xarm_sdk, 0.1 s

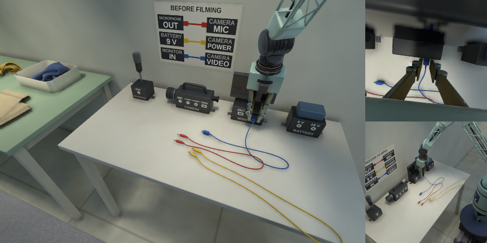R 718 -211 74, 7 -7 -100, -62 -79 1, 27. Base. Camera 162 279 631, 73 -20 -66, -28 -96 -3
arm.set_servo_cartesian([718.3, -211.3, 73.6, 179.3, -5.3, -38.2])
arm.set_gripper_position(130)
base.move(0.0, 0.0, 0.0)

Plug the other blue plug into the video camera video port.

arm.set_servo_cartesian([708.6, -200.1, 99.3, 179.0, -5.3, -36.9])
